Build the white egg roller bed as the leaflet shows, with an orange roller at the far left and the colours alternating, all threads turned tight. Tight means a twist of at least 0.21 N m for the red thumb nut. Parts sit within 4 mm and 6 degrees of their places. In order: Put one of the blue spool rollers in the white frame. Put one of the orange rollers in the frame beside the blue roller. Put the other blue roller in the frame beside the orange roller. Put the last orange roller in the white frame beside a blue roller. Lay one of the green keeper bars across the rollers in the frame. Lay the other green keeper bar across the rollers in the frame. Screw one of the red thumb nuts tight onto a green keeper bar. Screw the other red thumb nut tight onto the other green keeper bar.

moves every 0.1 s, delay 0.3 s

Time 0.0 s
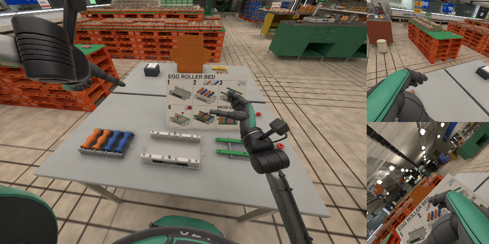C546 R537564334427501568568488573096t515488623i521606624m504606625r487607622l472604602e571604209 L441544335518572567595504470096t515512623i521394624m504394625r487393622l472396602e386495251

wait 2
Li501500500r500511501l500502501
Li502500500m501500500r500542494l502524507
Li502500500m502500500r502563467l506554496
Lr503549448l507560468
Ll505537455
Ll501510466
Ll500500486
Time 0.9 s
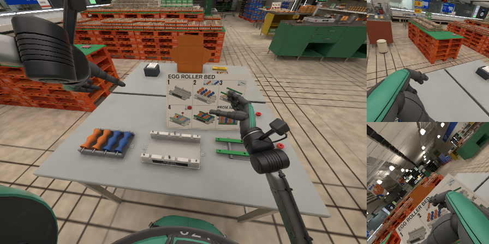C546 R537564334427501568568488573096t515488623i521606624m504606625r487607622l472604602e571604209 L441544335518572567595504470096t515512623i523395624m505394625r489451601l476439605e386495251

Lr500500498l500498495
Lr500500496l500499497
Ri501500500r500489501l500498501
Ri502500500m501500500r500458494l502476507
Ri502500500m502500500r502437467l506446496
Rm502500500r503451448l507440468
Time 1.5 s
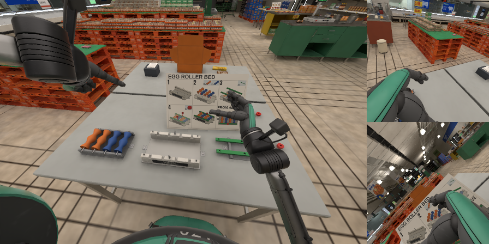C546 R537564334427501568568488573096t515488623i521606624m504606625r487607622l472604602e571604209 L441544335518572567595504470096t515512623i523394624m506394625r490460569l478461561e386495251

Rl505463455
Rl501490466
Rl500500486
Rr500500498l500502495
Rr500501496l500501497 B499503500
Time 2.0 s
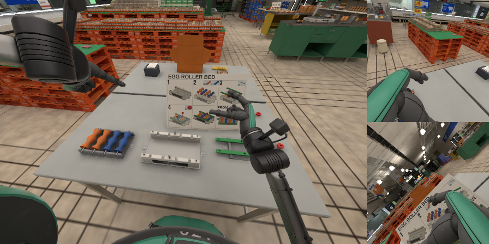C546 R537564334427501568568488573096t515488623i523606624m506606625r490540574l479538576e571604209 L441544335518572567595504470096t515512623i523394624m506394625r490460567l478461560e386495251

B495510500
Rr500500498 B491519500
Rr500500499 B487526500
B484532500
B482535500
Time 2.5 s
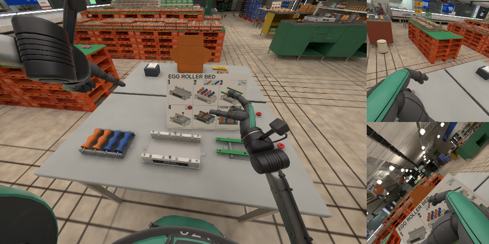C546 R536564334427501568568488573096t515488623i523606624m506606625r490540567l478539560e570604208 L441544335518572567595504470096t515512623i523394624m506394625r490460567l478461560e385495251

B482535500
B484532501
B487527501
B491519500
B495509500
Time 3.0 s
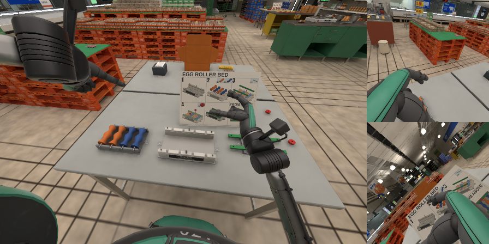C546 R537564334427501568568488573096t515488623i523606624m506606625r490540566l478539560e572604209 L441544335518572567595504470096t515512623i523394624m506394625r490460567l478461560e387495251

hold
hold
hold
L499500500
hold
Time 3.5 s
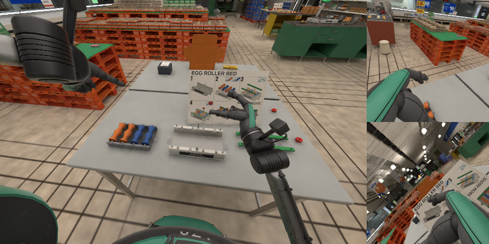C546 R537564334427501568568488573096t515488623i523606624m506606625r490540566l478539560e572604209 L441545335518572567595504470096t515512623i523394624m506394625r490460567l478461560e387496251

hold
hold
hold
R513506498500500498500t500503501i500494501m500497500 Lt500497501i500506501m500503500
R524511497500499495500t500509501i500488501m500491500 L500499500500499500500t500491501i500512501m500509500
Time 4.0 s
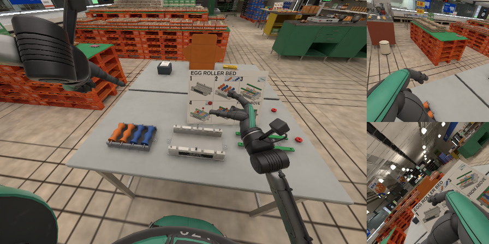C546 R537564334427501568568488573096t515488623i523606624m506606625r490540566l478539560e572604209 L441544335518572567595504470096t515512623i523394624m506394625r490460567l478461560e387495251

R528512496499496486500t500512501i500486501m500488500 Lt500488501i500514501m500512500
R527511496498494477500t500512500i501488500m500488500 Lt500488500i501512500m500512500
R526510497497493472500t500511500i501489500m500488500 Lt500489500i501511500m500512500
R526509498497493471500t500512500i500489500m500488500 Lt500488500i500511500m500512500
R525509497498493471500t500513500i500496500m500488500 Lt500493500i500504500m501512500
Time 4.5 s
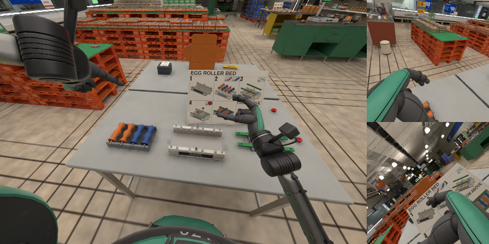C546 R545568333426509567564481574084t515497624i523593626m506598625r490540566l478539560e585599206 L441544335517572567596504471084t515503624i523407626m506402625r490460567l478461560e387495252

R524510496498493471500t500505500i500495500m500495500 Lt500495500i500504500m501505500
R524510497497493470500t500503500m500495500 Lt500496500m500504500
R525510497497493471500t500501500i500498500m500498500 Lt500496500
R525511497497493471500t501514498i499494499m500493498r500500498l501500498 Lt500498500i500502500
R524510497498492471500t500501500i500499500m500499500r500500499l501500500 Lt500491499i499506499m500505499r500499498l501500498
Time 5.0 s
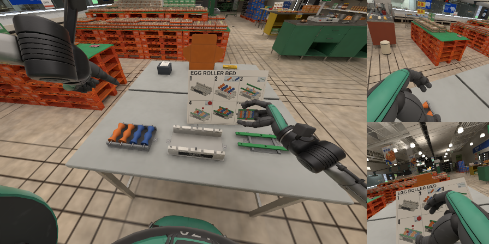C546 R559575331434550556537457582052t515514624i524581626m506580625r490540566l478539560e618572208 L441544335517572567596504471055t515489624i524419626m507420625r490460567l478461560e387495251

R522510497498492471500t500509499i500495499m500495499r500500499l500500499 Lt500498500i500501500m500501500r500500499l501500499
R521511497498493471500t499495501i500502500m500502501r500500501l500500501 Li500498500m500499500
R522511497498493471500 Lt500503500r500500501l500500501
R523510496498493471500 Lt500502500
R522510496498493472500
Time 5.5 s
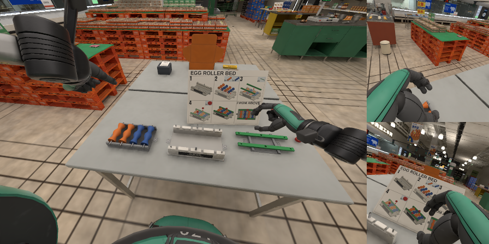C546 R573581329465582546499450587040t515520624i524575625m506575625r490540565l479539559e629541212 L441544335517572567596504471042t515482624i523425625m506424625r490460565l479461559e387495251

R520510497498494475500
R518510497498496483500
R516508498499498490500
R510505499
hold
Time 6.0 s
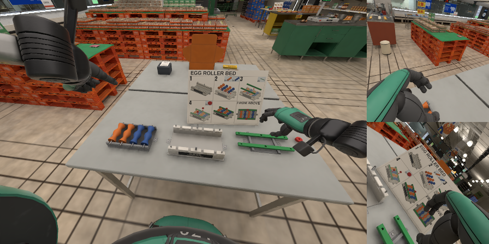C546 R586588327505591541465464586046t515516625i523577625m506577625r490540566l479539560e629538212 L441544335517572567596504471048t515485624i524421625m506422625r490460566l479461560e387495252

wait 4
R500499500
hold
hold
hold
L500500500
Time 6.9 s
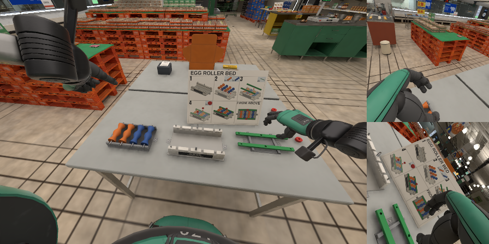C546 R591590327513591540460468586046t515516625i523577625m506577625r490540566l479539560e629539211 L441544335517572567596504471048t515485624i524421625m506422625r490460566l479461560e387495252

L501503499498501499500
L504507499496503497500
L507512498494504495500e498503499
L511517496491505492500e498503499
L515519494488507490500e496506499
L520521492487509487500e495509499
L525521490486511484500e494510498
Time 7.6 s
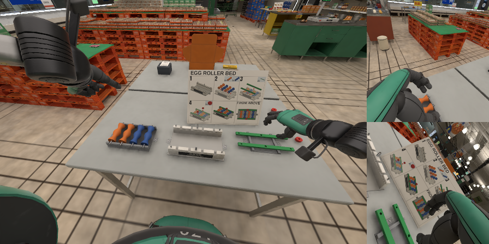C546 R591590327513591540460468586046t515516625i523577625m506577625r490540566l479539560e629539211 L443549334524576561594496467048t515485624i524421625m506422625r490460566l479461560e386496251

L530519488486512480500e493512498
L535514487486513476500e492513498
L539507487487513472500e492515498
L542498489490512469500e492517498
L543487492493511465500e493519499
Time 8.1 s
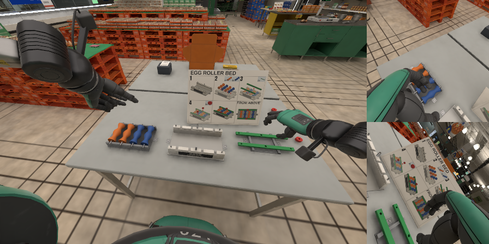C546 R591590327513591540460468586046t515516625i523577625m506577625r490540566l479539560e629540211 L458560327557575533580459456048t515485624i524421625m506422625r490460566l479461560e384500251

L540475497495509462500e492521499
L534463505498504459500e492523500
L524455513501499457500e492525499
L511449520502494456500e492530499
L498446526500489455500e492535499
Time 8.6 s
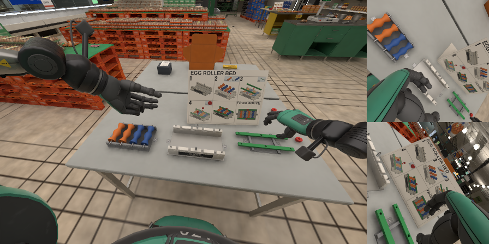C546 R591590327513591540460468586046t515516625i523577625m506577625r490540566l479539560e629539211 L482551323596528510529416453048t515485624i524421625m506422625r490460566l479461560e380508250

L487448528496485454500e494543501
L476455529491483453500e495552502
L467464529487483453500
L460479530483483455500e505559501
L458495530479484457500e510560501
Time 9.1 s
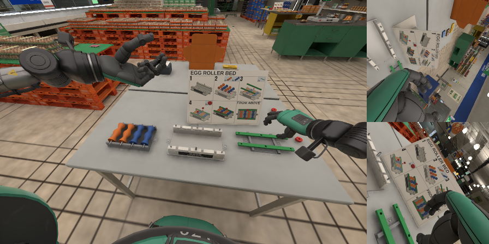C546 R591590327513591540460468586046t515516625i523577625m506577625r490540566l479539560e629540211 L483521336581449529466418454048t515485624i524421625m506422625r490460566l479461560e376525250

L460513530475486461500e515558501
L468528526472488464500e520556501
L478540521469492467500e524553501
L491548514467497471500e528550500
L504554508466501474500e531546500
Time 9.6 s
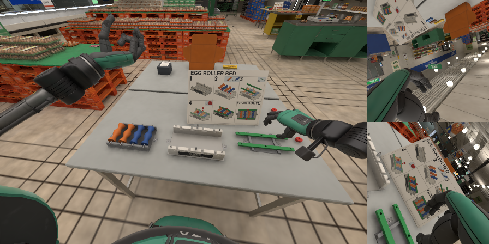C546 R591590327513591540460468586046t515516625i523577625m506577625r490540566l479539560e629539211 L459516354514430570424447463048t515485624i524421625m506422625r490460566l479461560e379555251

L515559504464504477500e532539502
L519568503460505481500e528529506
L515573502458504487500e520517510
L507572500459502494500e512507513
R499499500 L500566496461500499500e507500515
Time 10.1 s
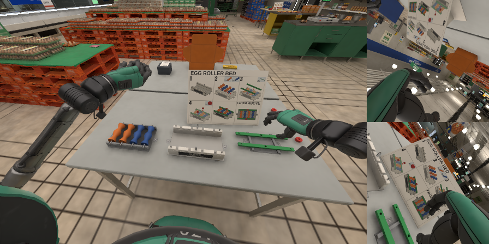C546 R591590327513591540460468586046t515516625i523577625m506577625r490540566l479539560e629539211 L458548361490488599404474487048t515485624i524421625m506422625r490460566l479461560e395581251

L495558491464498501500e504496514
L492549487467497502500e502495513
L491541484470497503500e502496513
L491534483473497504500e502496511
L492527483477498504500e502496510
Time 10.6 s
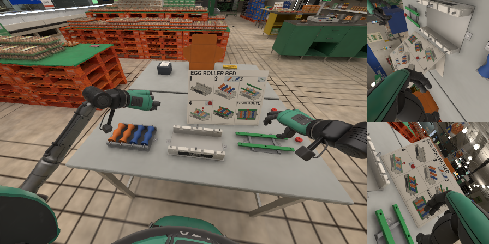C546 R591590327513591540460468586046t515516625i523577625m506577625r490540566l479539560e629540211 L460587358491558581402479504048t515485624i524421625m506422625r490460566l479461560e401585257

L493520485481498503500
L493516486484498503500
L494511489487498503500
L496507492491499502500
L497504495494500501500
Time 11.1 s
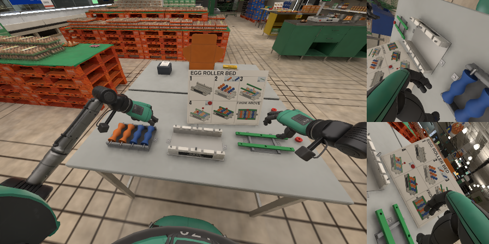C546 R591590327513591540460468586046t515516625i523577625m506577625r490540566l479539560e629539211 L455604348483586548404476510048t515485624i524421625m506422625r490460566l479461560e402583262

hold
L500500499
hold
hold
L500501500
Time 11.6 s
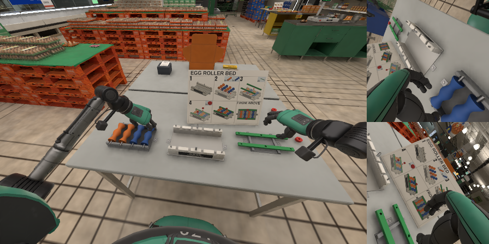C546 R591590327513591540460468586046t515516625i523577625m506577625r490540566l479539560e629540211 L453607344481591537404474513048t515485624i524421625m506422625r490460566l479461560e402582264

L500507500
L501514501500500501500
L502517501
L502517501
L502517500
L502516500
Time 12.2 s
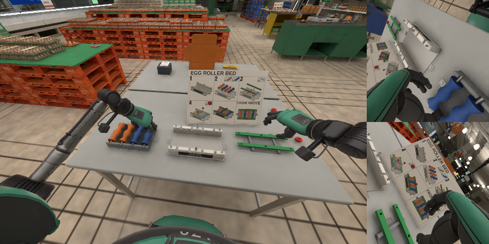C546 R591590327513591540460468586046t515516625i523577625m506577625r490540566l479539560e629540211 L454611344480591537404474513048t515485624i524421625m506422625r490460566l479461560e403583264

L501516500
L500516500499500500500
L500514500
L500512500
L500510500
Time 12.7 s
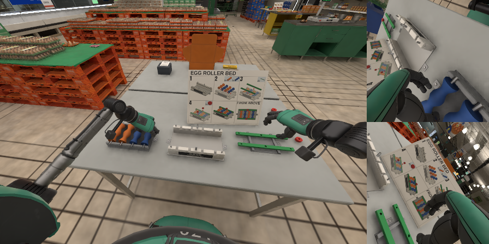C546 R591590327513591540460468586046t515516625i523577625m506577625r490540566l479539560e629539211 L455620344480591537404473513048t515485624i524421625m506422625r490460566l479461560e404585262

L500508500
hold
hold
L499500500
hold
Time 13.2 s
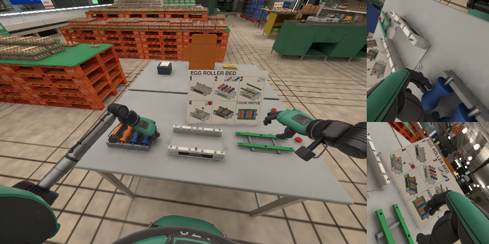C546 R591590327513591540460468586046t515516625i523577625m506577625r490540566l479539560e629540211 L455626344480591536404474513048t515485624i524421625m506422625r490460566l479461560e405586261

hold
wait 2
L499499500
hold
hold
Lt500502501
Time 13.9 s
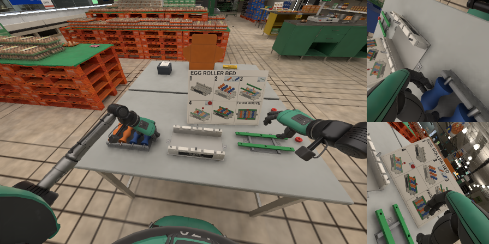C546 R591590327513591540460468586046t515516625i523577625m506577625r490540566l479539560e629539211 L455626344480591536404474513048t515484624i524421625m506422625r490460566l479461560e405586260

hold
Lt500496500i500505500m500505500
Lt500495500
Lt500494500i500505500m500505500
Lt500495500i500505500m500505500
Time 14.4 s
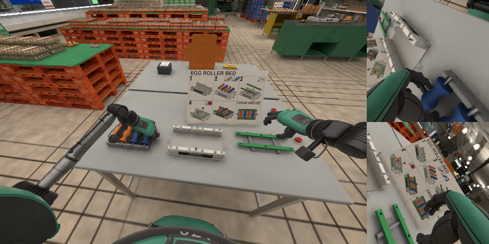C546 R591590327513591540460468586046t515516625i523577625m506577625r490540566l479539560e629539211 L454626344480591536404474513047t515483625i524421625m506422625r490460566l479461560e404586261

Lt500495500i500505500m500505500
Lt500495500i500501500m500499500
Lt500495499i500502499m500502499
Lt501487497i499506499m500506498r500500497l500500498
Lt502481494i499511497m500511496
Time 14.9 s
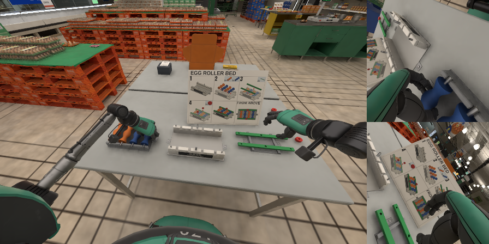C546 R591590327513591540460468586046t515516625i523577625m506577625r490540566l479539560e629540211 L454626344480591536404474513034t515477625i524428626m506428626r490460566l479461560e404586260

Lt502480494i499512498m500511497r500500497l501500497
Lt501480494i498513497m500512496r500500497
Lr500500497l501499497
Li498512497r500500497
Lr500500497l500500498
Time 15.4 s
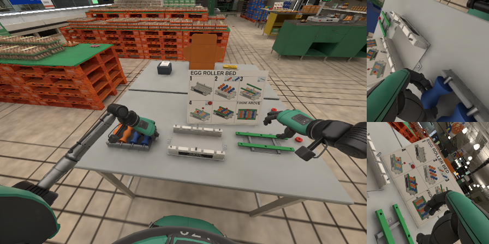C546 R591590327513591540460468586046t515516625i523577625m506577625r490540566l479539560e629539211 L454626344480591536404474513031t515474624i524429625m506429625r490460563l479461557e405586260

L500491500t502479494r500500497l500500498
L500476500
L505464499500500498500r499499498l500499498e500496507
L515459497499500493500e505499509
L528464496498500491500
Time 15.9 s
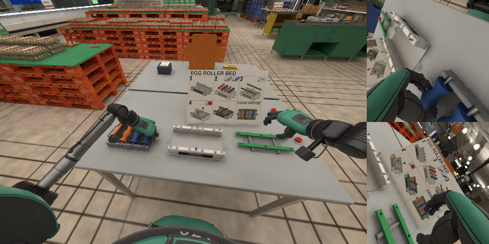C546 R591590327513591540460468586046t515516625i523577625m506577625r490540566l479539560e629539211 L454625344480591536404474513031t515475624i524429625m507429625r491460559l479460554e404586261

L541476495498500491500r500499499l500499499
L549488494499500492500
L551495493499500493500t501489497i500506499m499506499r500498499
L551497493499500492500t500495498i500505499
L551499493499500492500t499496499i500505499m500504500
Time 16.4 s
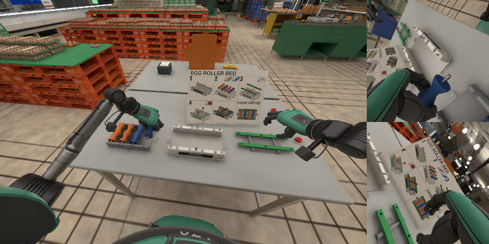C546 R591590327513591540460468586046t515516625i523577625m506577625r490540566l479539560e629539211 L466607343490593534402485513011t516463621i523437624m506436623r490459557l478459552e408586266

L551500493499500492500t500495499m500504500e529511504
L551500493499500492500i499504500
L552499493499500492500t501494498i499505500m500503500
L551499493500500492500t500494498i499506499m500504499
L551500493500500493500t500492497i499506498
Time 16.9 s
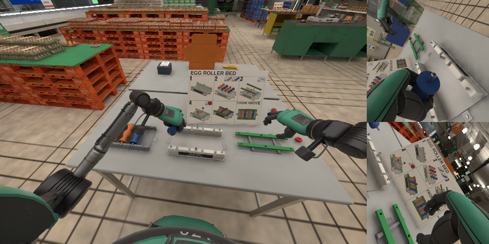C546 R591590327513591540460468586046t515516625i523577625m506577625r490540566l479539560e629539211 L495606339503595532401499513000t517454619i523443623m506443622r490457556l478458551e422591270

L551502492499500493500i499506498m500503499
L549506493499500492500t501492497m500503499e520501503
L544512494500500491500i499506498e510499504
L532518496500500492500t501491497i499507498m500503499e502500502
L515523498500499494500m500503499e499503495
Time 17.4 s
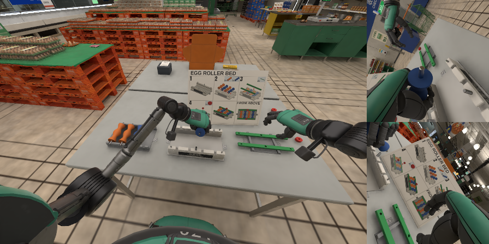C546 R591590327513591540460468586046t515516625i523577625m506577625r490540566l479539560e629539211 L524607335516594531402513513000t517453620i523444624m506447622r490457556l478458551e438594272

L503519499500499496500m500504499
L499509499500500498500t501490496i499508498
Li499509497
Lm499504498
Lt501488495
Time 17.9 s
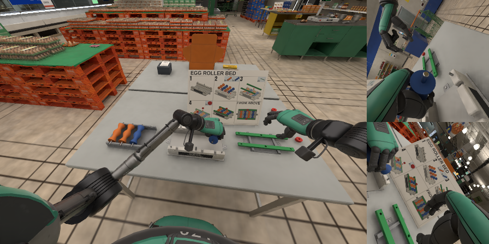C546 R591590327513591540460468586046t515516625i523577625m506577625r490540566l479539560e629539211 L538616333527592530404524512000t517452620i523444624m506447622r490457556l478458551e441595272

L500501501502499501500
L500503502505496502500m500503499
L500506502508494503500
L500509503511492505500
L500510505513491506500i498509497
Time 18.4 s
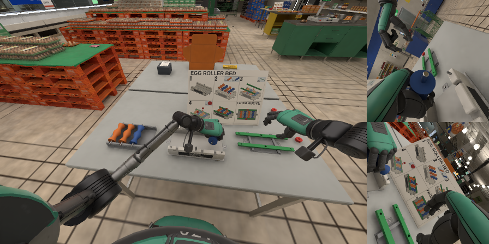C546 R591590327513591540460468586046t515516625i523577625m506577625r490540566l479539560e629539211 L538617333527591531404524512000t517453621i524444624m505448622r490457556l478458551e440595271

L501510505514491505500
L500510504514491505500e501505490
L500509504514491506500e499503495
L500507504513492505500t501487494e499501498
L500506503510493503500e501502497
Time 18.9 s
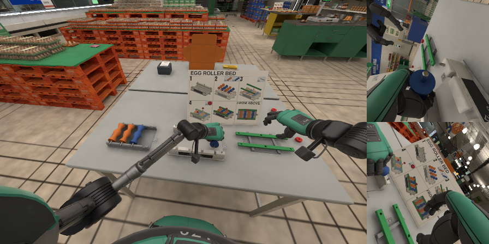C546 R591590327513591540460468586046t515516625i523577625m506577625r490540566l479539560e629539211 L538621337513584553401514502000t517453621i524444624m506448623r490457556l478458551e441598266

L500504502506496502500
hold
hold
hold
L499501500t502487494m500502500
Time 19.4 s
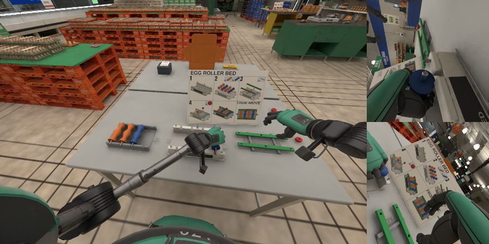C546 R591590327513591540460468586046t515516625i523577625m506577625r490540566l479539560e629539211 L538625339499572569401508490000t517453621i524444624m506448623r490457556l478458551e442599264

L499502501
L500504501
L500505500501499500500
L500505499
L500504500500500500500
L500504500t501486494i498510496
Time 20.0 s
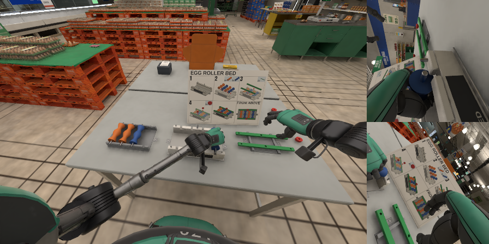C546 R591590327513591540460468586046t515516625i523577625m506577625r490540566l479539560e629540211 L537626339499572569401508491000t517453621i524444624m506448624r490457556l478458551e442599264

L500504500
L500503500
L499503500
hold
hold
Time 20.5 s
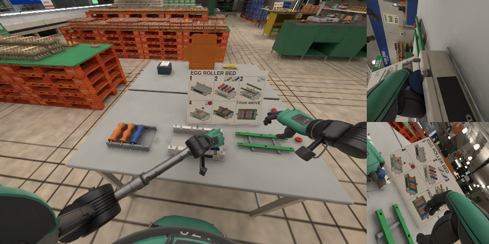C546 R591590327513591540460468586046t515516625i523577625m506577625r490540566l479539560e629540211 L538629339499572570401508490000t517453621i524445624m506448624r490457556l478458551e442600263

L499502500t501493497i499505499m500501500
L499501500t501500500i501500500m500501500
L499500500t500501500i500499500m500499500
L500500500t500501500i500498500m500498500
Lt500502500i500498500m500497500
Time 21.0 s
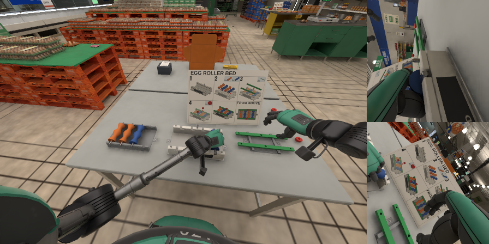C546 R591590327513591540460468586046t515516625i523577625m506577625r490540566l479539560e629540211 L538629340499571570401508490000t517454621i524445624m506448624r490457556l478458551e442600263

L500499500t500503500i500497500m500496500
Lt499513502i501489501m500489501r500500503l500502502
L501499500t498523502i500481501m500484501r500501504l501503503
L501498500t498526502i501479501m500479501r500503505l501502505
L501498500t499518501i499483500m500479500r500502505
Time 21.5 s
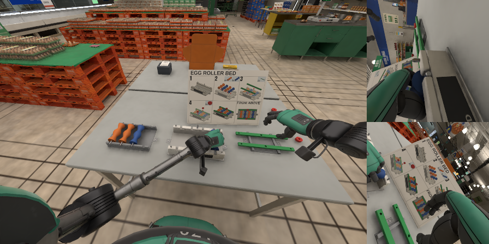C546 R591590327513591540460468586046t515516625i523577625m506577625r490540566l479539560e629540211 L537629339498572570401508490000t517458622i524442624m506444624r490457556l478458551e442600263

L502499499i499494500m500490500r500500504
Li499501500m500499500r500499503l500500502
L502500500r500500502
L502499500r500500502l500500502
hold
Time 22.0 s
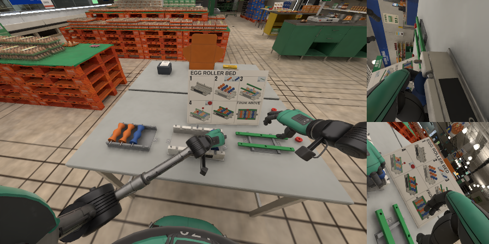C546 R591590327513591540460468586046t515516625i523577625m506577625r490540566l479539560e629540211 L538628339498572570401508490052t515485624i523418625m506418625r490459563l479461557e443600263

L501498499r500500501l500500502
hold
hold
hold
L499484500t500497500i500501500m500501500l501500500
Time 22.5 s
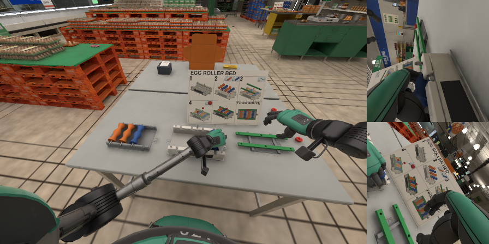C546 R591590327513591540460468586046t515516625i523577625m506577625r490540566l479539560e629540211 L539628339498572570401508490051t515486624i523421625m506420625r490459566l478461559e443600263

L499467501t501493499i500503500m500503499r500500499l501500498
L497455501499501499500t500498500i500501500m500501500r500501500l500500499e494490519
L491451501497502499500t500502500
L475458502495503498500r500500501l500500501
L460470504494504497500t500502500
L450482505495504498500
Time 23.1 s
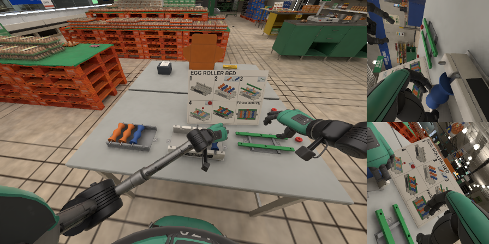C546 R591590327513591540460468586046t515516625i523577625m506577625r490540566l479539560e629540211 L538615339499572569401508491044t515482624i523423625m506422625r490460565l479461559e442598267

L445491505496503498500
L444497505496503498500
L444499506495503498500
L444500506495503498500
L444501506495503498500e458477483
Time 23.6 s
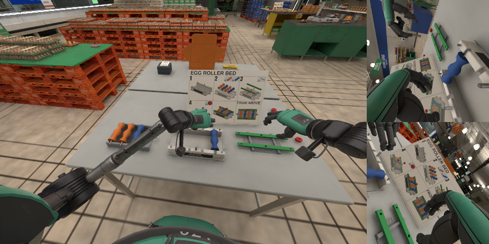C546 R591590327513591540460468586046t515516625i523577625m506577625r490540566l479539560e629540211 L518601341507577563401511496048t515485624i523422625m506422625r490460566l479461560e422591271

L444500506495503498500
L445500505495503499500
L445500505495503499500
L445500505496503498500
L445499506496503498500
